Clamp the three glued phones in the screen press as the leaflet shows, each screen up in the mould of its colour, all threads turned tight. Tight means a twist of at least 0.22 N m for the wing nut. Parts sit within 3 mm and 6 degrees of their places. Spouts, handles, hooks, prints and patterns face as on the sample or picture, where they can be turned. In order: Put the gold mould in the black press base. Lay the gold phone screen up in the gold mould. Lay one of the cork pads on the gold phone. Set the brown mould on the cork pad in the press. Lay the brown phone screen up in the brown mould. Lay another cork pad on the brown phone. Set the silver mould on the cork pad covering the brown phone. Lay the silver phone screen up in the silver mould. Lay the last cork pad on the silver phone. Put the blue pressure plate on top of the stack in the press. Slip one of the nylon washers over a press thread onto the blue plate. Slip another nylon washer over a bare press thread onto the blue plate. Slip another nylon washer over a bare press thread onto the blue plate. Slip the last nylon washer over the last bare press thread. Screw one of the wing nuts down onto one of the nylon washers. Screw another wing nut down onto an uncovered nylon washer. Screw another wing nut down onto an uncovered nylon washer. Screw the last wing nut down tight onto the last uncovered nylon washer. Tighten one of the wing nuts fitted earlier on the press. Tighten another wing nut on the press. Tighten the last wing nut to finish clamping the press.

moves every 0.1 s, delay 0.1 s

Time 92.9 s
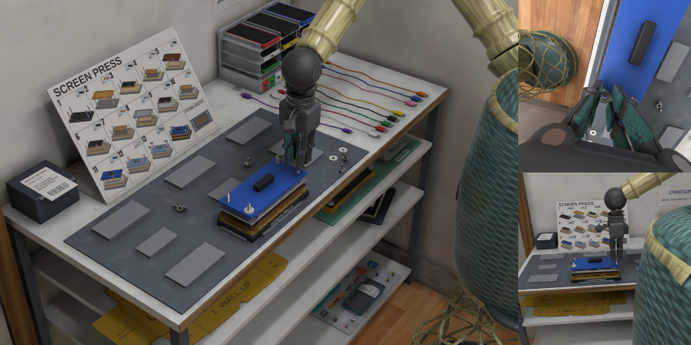C537 R521750599500600500422500562017e591639681

R499510500
R500511500e495506501
R500510500
R500507500
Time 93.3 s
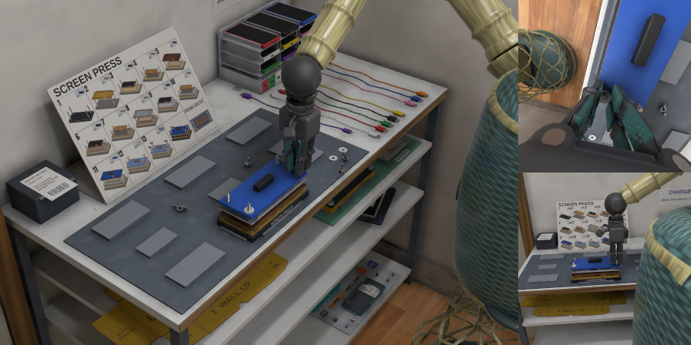C537 R521755599500600500422500562017e589641681

R500503499
hold
hold
R500500500
R500500500500500500512
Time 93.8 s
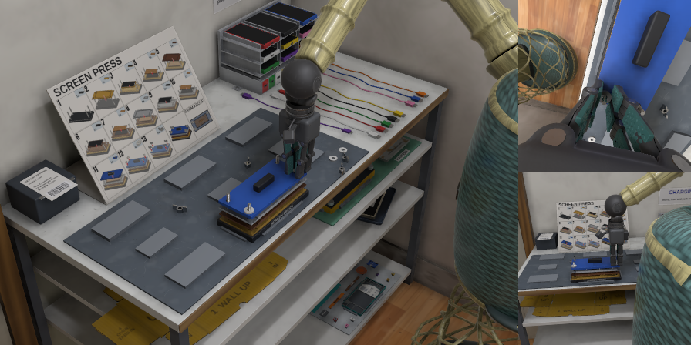C537 R521755599500600500422500562017e589641680

hold
hold
hold
R500500500
R502495502
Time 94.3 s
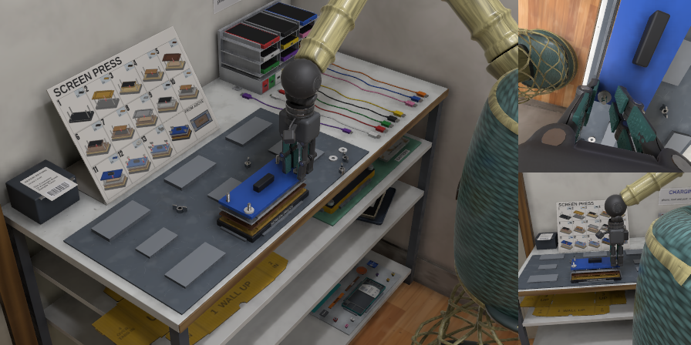C537 R520755599500600500422500562029e589641681

R505491506
R510489515
R515490524e525500521
R520498532e529505527
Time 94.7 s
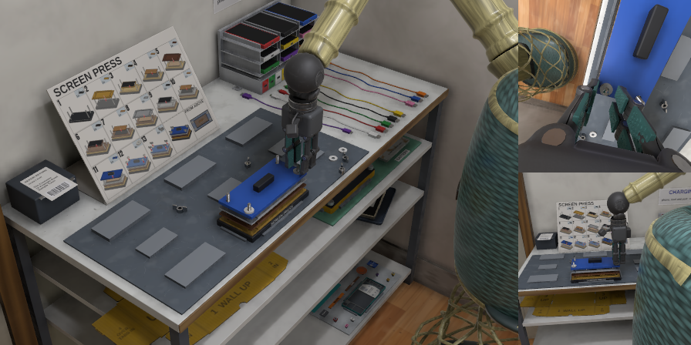C537 R524752604500600500422500562029e596640686

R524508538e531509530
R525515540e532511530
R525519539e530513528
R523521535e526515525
